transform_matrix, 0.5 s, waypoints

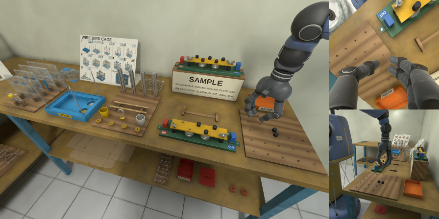R 703 -183 103, -1 1 -100, 57 82 1, 22, tips 0 -23 177, 15 22 178, -15 22 178. Camera 134 25 545, 70 27 -67, 36 -93 0
matrix: -0.821 0.571 -0.006 0.703 0.571 0.821 0.012 -0.183 0.012 0.007 -1.000 0.103; gripper: 0.022; thumb: 0.000 -0.023 0.177; index: 0.015 0.022 0.178; middle: -0.015 0.022 0.178

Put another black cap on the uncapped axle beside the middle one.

matrix: -0.865 0.502 -0.001 0.737 0.502 0.865 0.009 -0.287 0.005 0.007 -1.000 0.074; gripper: 0.023
